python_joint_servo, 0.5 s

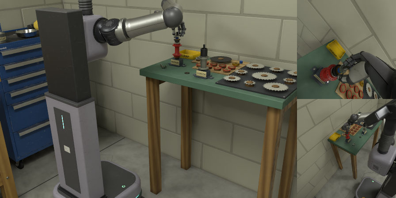R joints 123 66 68 114 -103 -69 52, 511 -205 1034, 0 0 -100, 100 -2 0, 31, tips 11 18 104, 18 61 105, 3 61 105, -10 62 102. Torso joints 747. Base. Camera -960 -1235 1390, 70 60 -38, 64 -77 -3
arm.servo_j([2.151, 1.154, 1.195, 1.988, -1.790, -1.197, 0.900])
arm.gripper.move(0.031)
arm.move_thumb(0.011, 0.018, 0.104)
arm.move_index(0.018, 0.061, 0.105)
arm.move_middle(0.003, 0.061, 0.105)
arm.move_ring(-0.010, 0.062, 0.102)
torso.move(0.747)
base.move(0.000, 0.000, 0.000)

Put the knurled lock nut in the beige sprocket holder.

arm.servo_j([2.152, 1.154, 1.196, 1.988, -1.788, -1.198, 0.899])
arm.gripper.move(0.022)
arm.move_thumb(0.013, 0.023, 0.104)
arm.move_index(0.018, 0.056, 0.105)
arm.move_middle(0.003, 0.057, 0.105)
arm.move_ring(-0.010, 0.057, 0.102)
